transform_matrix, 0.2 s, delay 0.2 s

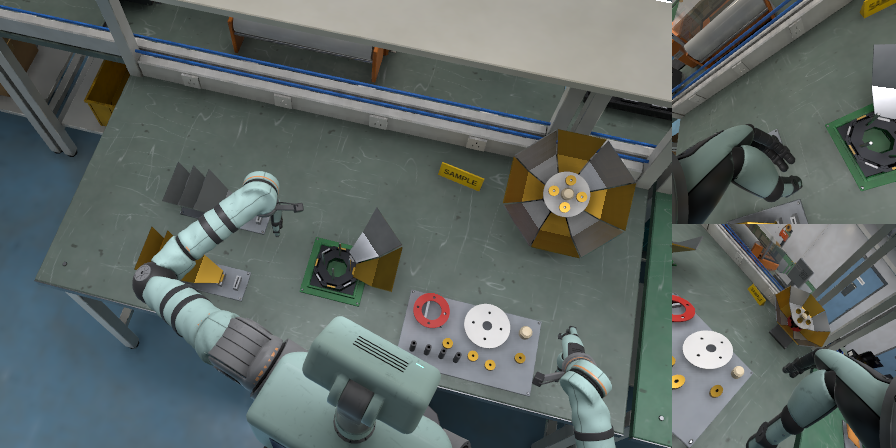R 393 -293 202, 0 0 -100, 97 25 0, 81, tips 13 -10 103, 17 85 106, 3 88 105. L 354 402 179, -36 -30 -88, -72 -52 47, 15, tips 12 -26 104, 20 -53 105, 6 -53 105. Base. Camera -157 -80 1718, 35 22 -91, 50 -87 -1
right matrix: -0.253 0.968 0.002 0.393 0.968 0.253 0.000 -0.293 0.000 0.002 -1.000 0.202; gripper: 0.081; thumb: 0.013 -0.010 0.103; index: 0.017 0.085 0.106; middle: 0.003 0.088 0.105
left matrix: 0.596 -0.719 -0.358 0.354 -0.802 -0.517 -0.299 0.402 0.030 0.466 -0.884 0.179; gripper: 0.015; thumb: 0.012 -0.026 0.104; index: 0.020 -0.053 0.105; middle: 0.006 -0.053 0.105
base: 0.000 0.000 0.000

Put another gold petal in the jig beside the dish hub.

right matrix: -0.252 0.968 0.002 0.393 0.968 0.252 -0.001 -0.293 -0.002 0.002 -1.000 0.202; thumb: 0.012 -0.010 0.103; index: 0.017 0.088 0.105
left matrix: 0.887 -0.429 -0.173 0.290 -0.462 -0.809 -0.364 0.483 0.016 0.403 -0.915 0.180
